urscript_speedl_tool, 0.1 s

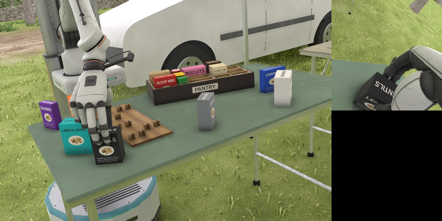R -233 401 947, 0 100 0, -6 0 -100, 52, tips 22 30 176, 34 103 178, 9 104 178, -14 57 91, -30 56 82. Base. Camera 491, -4 34 94, 99 12 0

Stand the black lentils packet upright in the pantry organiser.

speedl(in_tool([0.006, -0.006, -0.048, 0.00, 0.00, 0.00]), a=5)
rq_move(187)
set_thumb([0.000, 0.009, -0.001])
set_index([0.000, 0.000, 0.000])
set_middle([0.000, 0.000, 0.000])
set_ring([0.000, -0.001, -0.015])
set_little([0.002, 0.002, -0.016])
set_base([0.000, 0.000, 0.00])
